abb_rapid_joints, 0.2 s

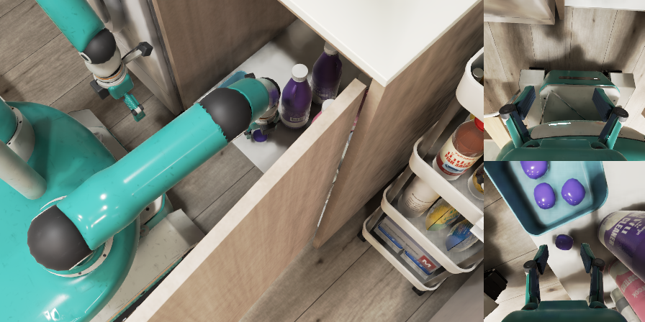R joints 3 75 78 -31 28 -43, 565 -138 153, 4 10 -99, 92 -38 0, 58. L joints -26 38 136 -53 23 78, 328 62 337, 0 0 -100, 0 -100 0, 96. Torso joints 46. Camera 158 -579 1432, 23 30 -93, 74 -68 -4
T_ROB_R: MoveAbsJ [3.2,74.6,77.7,-31.3,28.2,-43.3], vmax, fine, tool0;
T_ROB_R: g_MoveTo 57.5;
T_ROB_L: MoveAbsJ [-25.7,38.5,136.3,-53.0,22.7,77.9], vmax, fine, tool0;
T_ROB_L: g_MoveTo 96.0;
Set_torso [45.5];

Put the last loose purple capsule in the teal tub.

T_ROB_R: MoveAbsJ [3.4,75.2,77.4,-31.6,28.0,-43.2], vmax, fine, tool0;
T_ROB_L: MoveAbsJ [-25.7,38.5,136.3,-53.0,22.7,77.8], vmax, fine, tool0;
